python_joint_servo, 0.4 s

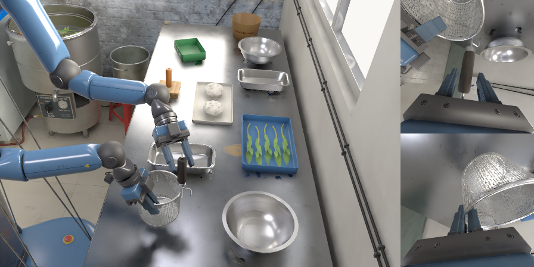R joints -14 2 92 -9 -66 25, 547 -136 894, 49 -3 -87, 16 99 5, 10. L joints -16 17 80 44 -58 -55, 620 -73 1016, 42 -73 -54, 87 50 0, 46. Torso joints 804. Base. Camera 697 -864 1796, -3 77 -64, 100 7 4
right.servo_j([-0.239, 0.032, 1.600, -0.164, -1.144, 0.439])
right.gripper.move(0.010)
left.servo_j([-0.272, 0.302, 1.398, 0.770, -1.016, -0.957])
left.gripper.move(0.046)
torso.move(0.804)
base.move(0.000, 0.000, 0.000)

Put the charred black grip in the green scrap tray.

right.servo_j([-0.244, 0.033, 1.594, -0.180, -1.141, 0.447])
right.gripper.move(0.000)
left.servo_j([-0.282, 0.313, 1.368, 0.771, -0.995, -0.962])
left.gripper.move(0.006)
